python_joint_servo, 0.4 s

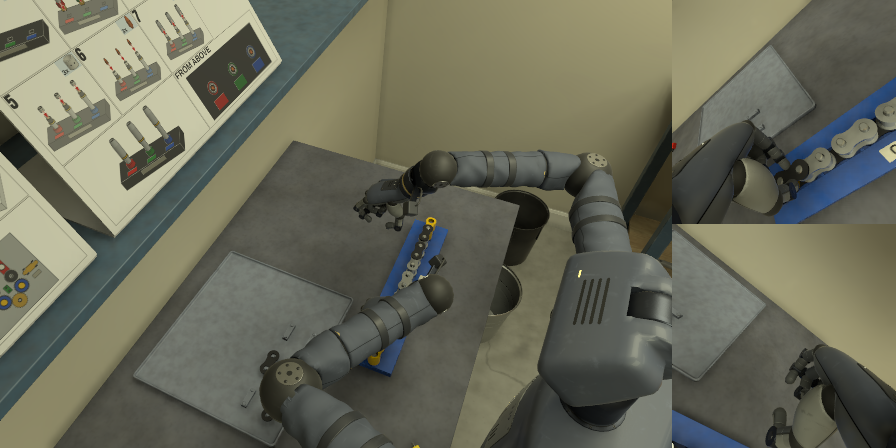R joints 90 66 -84 111 72 -65 36, 551 -270 164, 0 0 -100, 97 24 0, 19, tips 17 23 107, 17 70 108, 6 43 74, -10 41 66, -21 39 60. L joints 84 -3 -96 103 56 -103 119, 417 -106 60, -8 -1 -100, -96 -25 9, 6, tips 16 -31 123, 15 -61 125, 6 -45 62, -10 -43 56, -22 -42 51. Torso joints 682. Base. Camera 121 435 1056, 42 -53 -74, -78 -62 1
right.servo_j([1.574, 1.146, -1.460, 1.946, 1.254, -1.132, 0.624])
right.gripper.move(0.019)
right.move_thumb(0.017, 0.023, 0.107)
right.move_index(0.017, 0.070, 0.108)
right.move_middle(0.006, 0.043, 0.074)
right.move_ring(-0.010, 0.041, 0.066)
right.move_little(-0.021, 0.039, 0.060)
left.servo_j([1.470, -0.054, -1.671, 1.792, 0.970, -1.793, 2.070])
left.gripper.move(0.006)
left.move_thumb(0.016, -0.031, 0.123)
left.move_index(0.015, -0.061, 0.125)
left.move_middle(0.006, -0.045, 0.062)
left.move_ring(-0.010, -0.043, 0.056)
left.move_little(-0.022, -0.042, 0.051)
torso.move(0.682)
base.move(0.000, 0.000, 0.000)

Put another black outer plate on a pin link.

right.gripper.move(0.069)
right.move_thumb(0.016, -0.011, 0.123)
right.move_index(0.015, 0.105, 0.124)
right.move_ring(-0.010, 0.040, 0.065)
left.servo_j([1.469, -0.055, -1.673, 1.791, 0.968, -1.793, 2.071])
left.gripper.move(0.000)
left.move_thumb(0.017, -0.040, 0.121)
left.move_index(0.017, -0.053, 0.122)
left.move_ring(-0.010, -0.042, 0.056)
